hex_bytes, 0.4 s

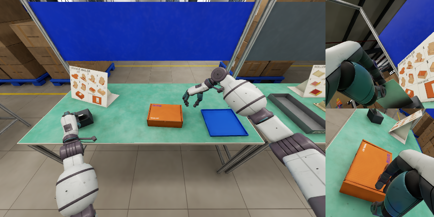R 201 521 562, -4 100 -5, -97 -3 24, 30, tips 21 33 154, 30 83 154, 6 84 154. L -565 538 456, -46 47 75, 25 88 -39, 0, tips 22 -49 152, 30 -66 154, 6 -66 154. Base. Head 0 45. Camera 689, 0 71 71, 100 0 0

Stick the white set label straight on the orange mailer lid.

800800800800800800BF080080080080080080080080080080275B76A800800800FFF800800800800800800800800800800800800800800
